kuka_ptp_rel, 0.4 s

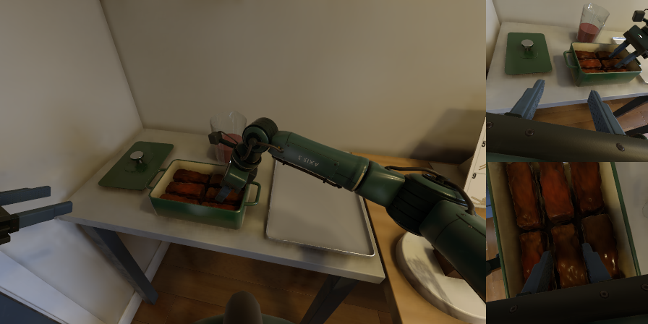R joints 68 15 -73 81 -105 72 -18, 511 53 837, 8 44 -90, 98 -19 0, 45. L joints -20 37 46 134 83 -75 157, 374 352 959, 75 -43 -49, -50 -87 -1, 65. Torso joints 330. Base. Head 0 40. Camera 114 0 1268, 77 0 -64, 0 -100 0

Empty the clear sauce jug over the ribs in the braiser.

R: PTP_REL {A1 4.71, A2 0.95, A3 2.42, A4 3.22, A5 2.68, A6 4.70, A7 3.19}
